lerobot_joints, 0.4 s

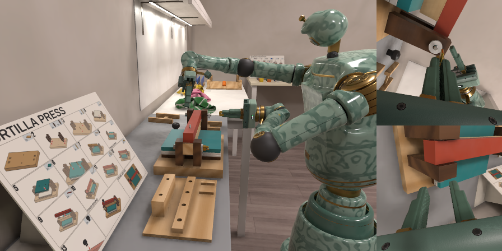R joints 110 14 -86 48 -86 94 -9, 656 -28 166, -3 60 -80, -23 77 59, 30. L joints 73 12 -92 125 26 -146 61, 498 3 130, 100 1 -1, 1 23 97, 3. Torso joints 226. Base. Camera 499 1071 397, 13 -95 -29, -99 -14 -1
{"right_j1.pos": 109.5, "right_j2.pos": 14.0, "right_j3.pos": -85.8, "right_j4.pos": 47.9, "right_j5.pos": -86.0, "right_j6.pos": 94.2, "right_j7.pos": -8.8, "right_grip.pos": 27, "left_j1.pos": 73.2, "left_j2.pos": 11.9, "left_j3.pos": -92.4, "left_j4.pos": 125.3, "left_j5.pos": 25.8, "left_j6.pos": -145.7, "left_j7.pos": 61.1, "left_grip.pos": 3, "t1.pos": 226.3, "forward.pos": 0.0, "left.pos": 0.0, "turn_left.pos": 0.0}

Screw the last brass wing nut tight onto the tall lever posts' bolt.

{"right_j1.pos": 107.0, "right_j2.pos": 9.2, "right_j3.pos": -84.5, "right_j4.pos": 39.0, "right_j5.pos": -84.5, "right_j6.pos": 92.2, "right_j7.pos": -0.5, "right_grip.pos": 27, "left_j1.pos": 73.2, "left_j2.pos": 11.9, "left_j3.pos": -92.4, "left_j4.pos": 125.4, "left_j5.pos": 25.8, "left_j6.pos": -145.6, "left_j7.pos": 61.1, "left_grip.pos": 0, "t1.pos": 226.3, "forward.pos": 0.0, "left.pos": -0.3, "turn_left.pos": 0.0}
